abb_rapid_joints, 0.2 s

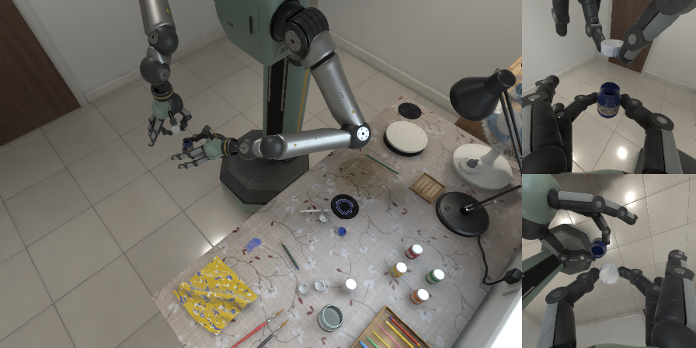R joints 129 -12 -127 87 -45 40 -153, 503 97 205, -1 0 -100, 97 -26 -1, 24, tips 0 -22 144, 23 89 140, 0 20 146, -23 78 145. L joints -6 51 -9 124 -39 4 136, 485 125 137, 48 -83 -30, -87 -50 0, 27, tips 0 23 144, 23 -78 145, 0 -21 146, -23 -78 145. Torso joints 668. Camera 753 789 965, -37 -41 -83, -74 67 0
T_ROB_R: MoveAbsJ [128.9,-11.6,-127.3,86.7,-45.3,40.4,-153.4], vmax, fine, tool0;
T_ROB_R: g_MoveTo 24.2;
T_ROB_R: Set_thumb [0.0,-21.9,144.3];
T_ROB_R: Set_index [23.0,88.7,140.2];
T_ROB_R: Set_middle [0.0,20.0,145.9];
T_ROB_R: Set_ring [-23.0,78.5,145.1];
T_ROB_L: MoveAbsJ [-5.7,50.9,-8.7,123.5,-39.3,3.7,135.5], vmax, fine, tool0;
T_ROB_L: g_MoveTo 26.9;
T_ROB_L: Set_thumb [0.0,23.4,144.1];
T_ROB_L: Set_index [23.0,-78.2,144.7];
T_ROB_L: Set_middle [0.0,-21.1,145.8];
T_ROB_L: Set_ring [-23.0,-77.8,145.0];
Set_torso [668.3];

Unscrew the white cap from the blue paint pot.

T_ROB_R: g_MoveTo 9.2;
T_ROB_R: Set_thumb [0.0,-7.7,139.5];
T_ROB_R: Set_index [23.0,89.0,140.4];
T_ROB_R: Set_middle [0.0,-1.2,137.8];
T_ROB_R: Set_ring [-23.0,78.4,145.2];
T_ROB_L: MoveAbsJ [-18.5,56.3,1.8,124.6,-35.9,10.0,135.6], vmax, fine, tool0;
T_ROB_L: g_MoveTo 11.8;
T_ROB_L: Set_thumb [0.0,-3.2,132.3];
T_ROB_L: Set_index [23.0,-78.6,144.5];
T_ROB_L: Set_middle [0.0,17.9,125.3];
T_ROB_L: Set_ring [-23.0,-78.4,144.7];
